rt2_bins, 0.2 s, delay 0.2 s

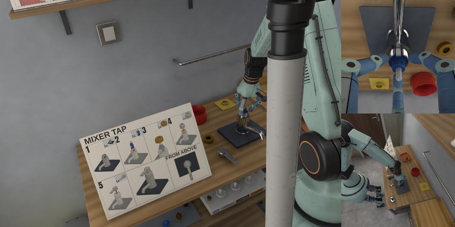R 444 -118 141, 14 3 -99, 44 89 9, 38, tips 0 -26 146, 25 14 146, -22 13 146. Base. Camera -293 495 777, 78 -28 -56, -41 -91 -11

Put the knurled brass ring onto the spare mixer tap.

0 133 149 144 125 141 156 177 128 123 128 133 132 128 122 131 128 128 128 128
